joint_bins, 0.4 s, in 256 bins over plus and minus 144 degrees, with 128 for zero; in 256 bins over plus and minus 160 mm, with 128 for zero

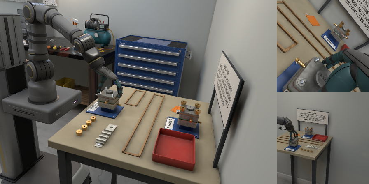R joints 22 -5 6 117 19 34 -30, 462 -75 87, 0 0 -100, 100 1 0, 81, tips 13 -8 104, 18 86 105, 3 87 106. Torso joints 424. Base. Camera 760 -773 420, -22 89 -39, 96 28 9

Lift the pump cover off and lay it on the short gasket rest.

128 128 128 128 128 128 128 225 128 131 128 128 130 128 128 124 128 128 128 128 128
